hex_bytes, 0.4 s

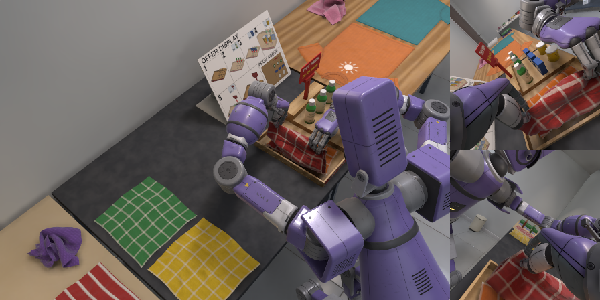R 293 1146 949, -31 88 -35, -59 -47 -66, 0, tips 17 50 122, 21 65 124, 4 55 126, -13 56 122. L 154 1134 1061, -7 99 -8, -66 -10 -75, 0, tips 16 -43 122, 20 -57 125, 4 -55 124, -12 -52 122. Base. Camera 1256, -2 77 64, 100 3 0

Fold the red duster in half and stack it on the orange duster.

8026F77FB800800800FFF8008008008008008008008008008008008007FE700878800800800FFF800800800800800800800800800800800800800800800
